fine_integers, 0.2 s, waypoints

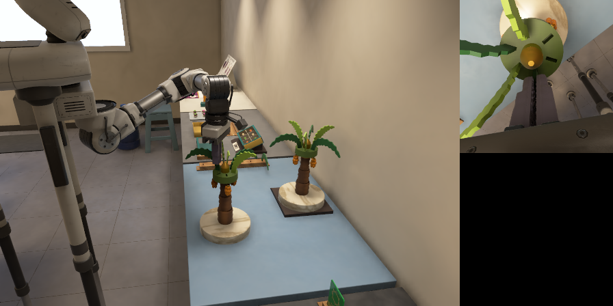R 547 -272 249, -1 1 -100, -71 -71 0, 3. Base. Camera 204 -1087 674, 39 82 -41, 90 -43 0
54722,-27177,24929,-28957,11982,280,313,0,0,0

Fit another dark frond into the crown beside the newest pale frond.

54722,-27177,23729,-28953,11972,281,30,25,9,4
